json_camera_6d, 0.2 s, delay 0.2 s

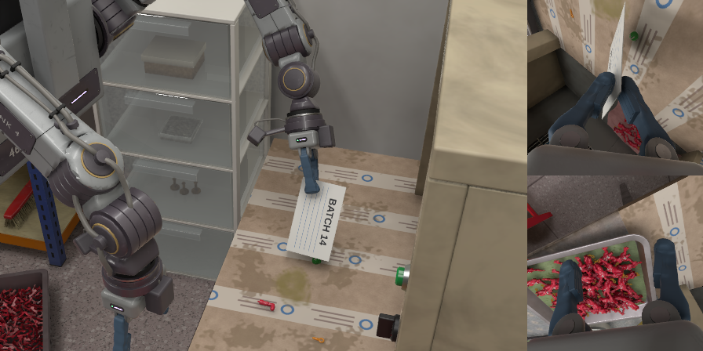R -153 190 950, -1 78 63, 42 -56 71, 72. L 83 18 1284, 13 99 -4, 29 0 96, 2. Base. Camera 936, 1 -78 -63
{"right": {"position": [-0.153, 0.190, 0.950], "rotation": [-0.908, -0.271, 0.321, 0.420, -0.564, 0.711], "gripper": 0.072}, "left": {"position": [0.083, 0.018, 1.284], "rotation": [-0.949, 0.134, 0.285, 0.288, 0.002, 0.958], "gripper": 0.002}, "base": [0.000, 0.000, 0.000]}

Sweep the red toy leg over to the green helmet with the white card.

{"right": {"position": [-0.153, 0.190, 0.950], "rotation": [-0.908, -0.271, 0.321, 0.420, -0.564, 0.711], "gripper": 0.072}, "left": {"position": [0.024, 0.070, 1.198], "rotation": [-0.874, 0.010, 0.486, 0.481, -0.119, 0.869], "gripper": 0.000}, "base": [0.000, 0.000, 0.000]}
